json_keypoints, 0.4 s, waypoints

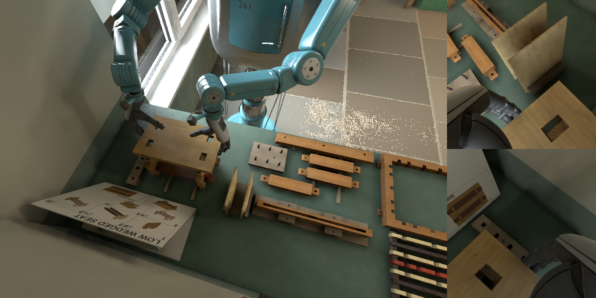R 521 -268 209, 13 56 -82, 16 -83 -54, 96, tips 15 -12 123, 21 106 124, 4 107 125. L 506 -51 206, 21 -53 -82, -3 -84 54, 96, tips 15 12 123, 21 -105 124, 4 -107 126. Base. Camera 798 152 860, -40 -19 -90, -34 94 -5
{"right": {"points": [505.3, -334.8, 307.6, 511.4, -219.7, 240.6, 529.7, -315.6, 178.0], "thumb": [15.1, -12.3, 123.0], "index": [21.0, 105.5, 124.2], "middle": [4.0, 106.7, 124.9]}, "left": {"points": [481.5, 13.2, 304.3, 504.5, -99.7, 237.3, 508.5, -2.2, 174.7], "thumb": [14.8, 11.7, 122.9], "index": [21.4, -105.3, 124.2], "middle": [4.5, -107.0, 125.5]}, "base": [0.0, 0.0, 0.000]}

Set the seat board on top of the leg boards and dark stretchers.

{"right": {"points": [549.8, -335.8, 302.9, 552.0, -222.2, 236.8, 567.2, -308.9, 175.4], "thumb": [15.1, -12.4, 122.7], "index": [22.0, 89.5, 127.2], "middle": [4.6, 96.1, 126.5]}, "left": {"points": [525.2, -0.3, 304.3, 543.7, -111.6, 236.6, 545.8, -22.5, 176.3], "thumb": [14.9, 11.5, 123.7], "index": [20.5, -90.1, 127.6], "middle": [4.1, -96.1, 126.6]}}
